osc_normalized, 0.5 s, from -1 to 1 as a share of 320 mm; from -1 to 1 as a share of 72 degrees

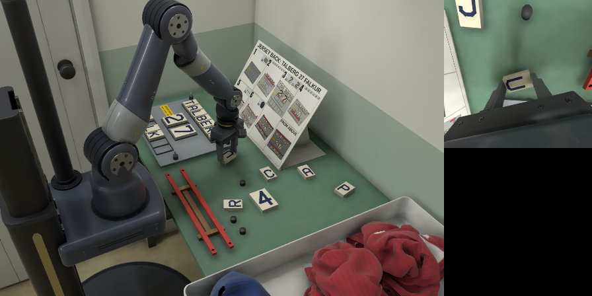R 443 78 37, 0 1 -100, -94 -34 0, 55. Base. Camera -82 -910 925, 36 70 -61, 89 -46 0

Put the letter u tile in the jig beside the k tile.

[-0.084, 0.094, 0.135, 0.000, -0.003, 0.346, 0.18, 0.000, 0.000, 0.000]
